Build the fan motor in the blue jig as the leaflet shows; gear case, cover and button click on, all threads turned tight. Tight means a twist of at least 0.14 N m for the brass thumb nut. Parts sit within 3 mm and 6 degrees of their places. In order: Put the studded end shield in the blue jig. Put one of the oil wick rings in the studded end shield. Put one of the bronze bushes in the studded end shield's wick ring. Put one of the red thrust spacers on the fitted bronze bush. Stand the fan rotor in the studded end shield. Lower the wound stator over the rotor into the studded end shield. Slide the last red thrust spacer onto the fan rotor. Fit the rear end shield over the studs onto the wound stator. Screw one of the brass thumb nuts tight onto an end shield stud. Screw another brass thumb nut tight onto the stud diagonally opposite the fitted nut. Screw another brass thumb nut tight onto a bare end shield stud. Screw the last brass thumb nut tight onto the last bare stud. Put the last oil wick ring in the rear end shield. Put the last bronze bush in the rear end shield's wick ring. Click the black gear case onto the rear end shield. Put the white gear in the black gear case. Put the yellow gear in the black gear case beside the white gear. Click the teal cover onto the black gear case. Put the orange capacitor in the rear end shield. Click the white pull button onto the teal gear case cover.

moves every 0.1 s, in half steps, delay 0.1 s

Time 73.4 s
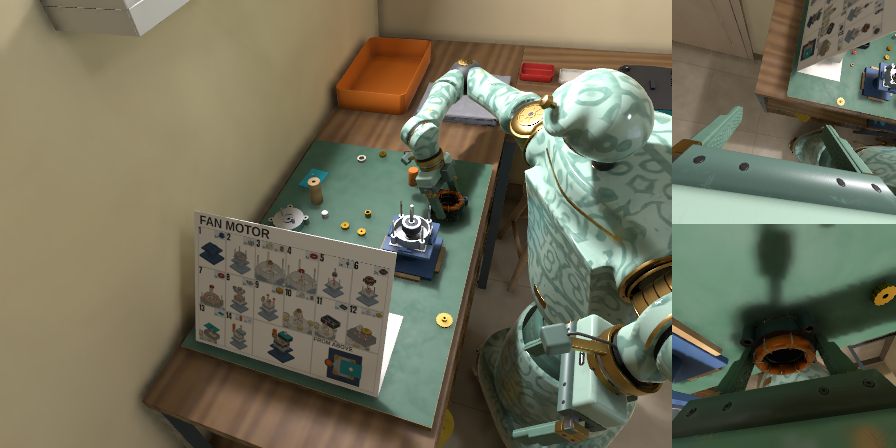C546 R551719469534591478553500584082e570669543 L545652316453586519537500593110e614652273

R499466496500498500490
R490438486
R479412475500496500500
R471404463500494500500
R466406457500492500500e414494453
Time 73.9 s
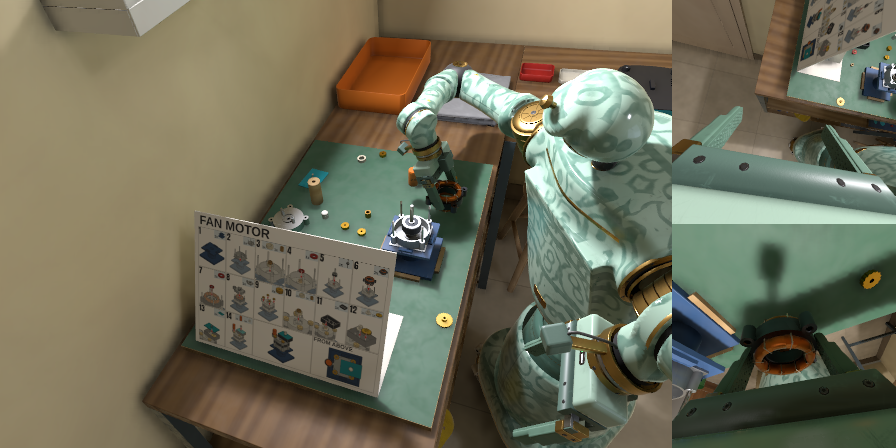C546 R548705466535592480552500586082e565669541 L545652316453586519537500593110e614652273

R464410452498490500500e413484445
R465412450498490500500e418476442
R463414448498490500500e422468436
R459418446500490500500e431460435
R458420443500490500500
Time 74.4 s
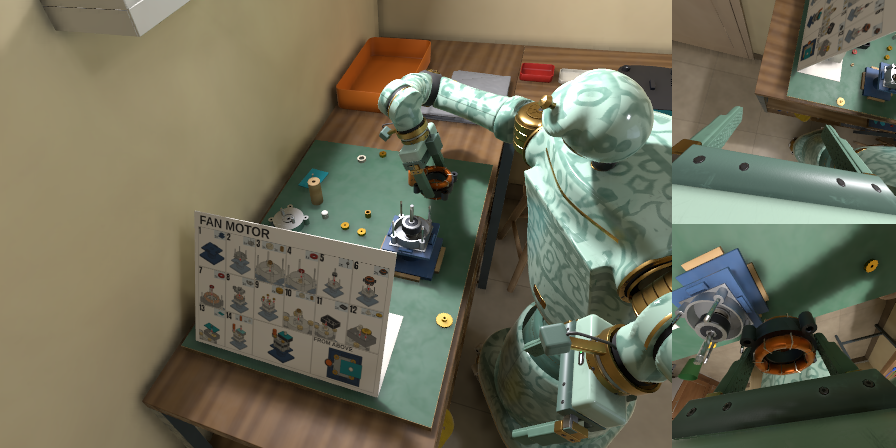C546 R539683453537591483544499590082e543665527 L545652316453586518537500593110e614652273

R456424441500492500500
R454434439500492500500
R454454439498492502500
R461486450498494502500
R473526466
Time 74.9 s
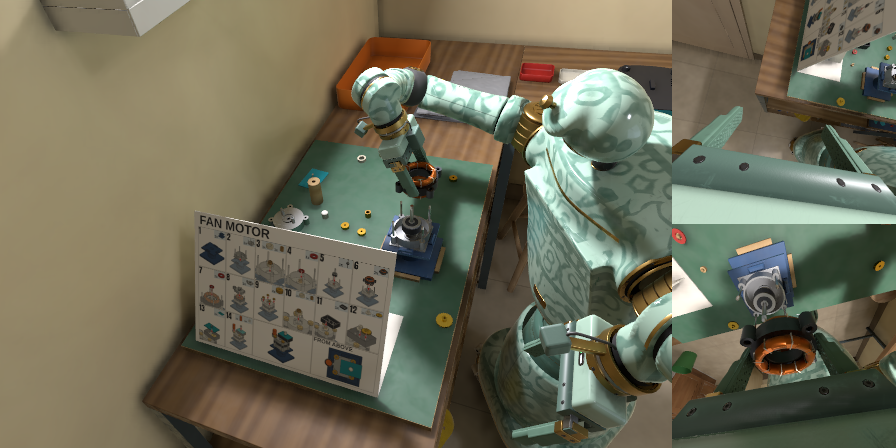C546 R527668438538592486536499593082e530651508 L545652316453586519537500593110e615652273

R484556482500498500500
R493564493
R500552500
R502536502
R502518502
